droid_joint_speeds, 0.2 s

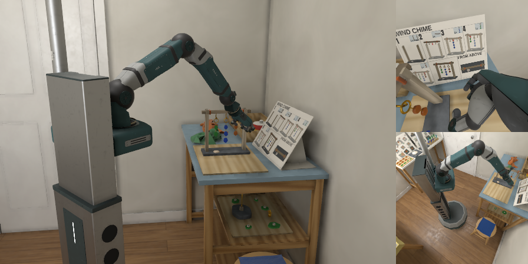R joints 7 54 84 5 78, 765 -49 177, 44 54 -72, 40 -83 -38, 32, tips 16 15 108, 16 79 109, 6 44 74. Torso joints 749. Base. Camera -661 -1048 648, 71 65 -27, 67 -74 0

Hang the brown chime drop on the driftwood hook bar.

done
